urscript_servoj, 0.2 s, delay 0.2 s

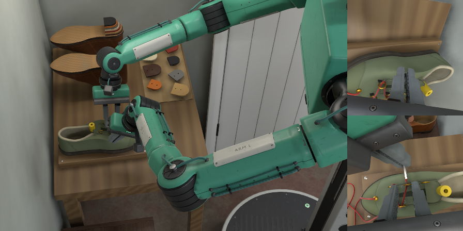R joints 49 18 -55 63 73 -73 102, 684 -72 147, -2 47 -88, 96 26 11, 22. L joints 66 13 -101 78 35 -58 5, 673 -18 133, 53 -9 -85, 84 18 51, 4. Torso joints 851. Base. Camera 414 937 1450, 5 -63 -78, -100 -8 0
servoj([0.8568, 0.3200, -0.9660, 1.0968, 1.2678, -1.2778, 1.7879]) # right
rq_move(204) # right
servoj([1.1483, 0.2272, -1.7638, 1.3592, 0.6162, -1.0085, 0.0874]) # left
rq_move(245) # left
set_torso([0.851])
set_base([0.000, 0.000, 0.0000])

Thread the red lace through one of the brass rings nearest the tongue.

servoj([0.9307, 0.2517, -1.0007, 0.9768, 1.2746, -1.4130, 1.8253]) # right
servoj([1.1262, 0.2308, -1.8025, 1.4350, 0.3288, -1.0706, 0.2312]) # left
rq_move(255) # left
set_base([0.000, 0.000, 0.0002])
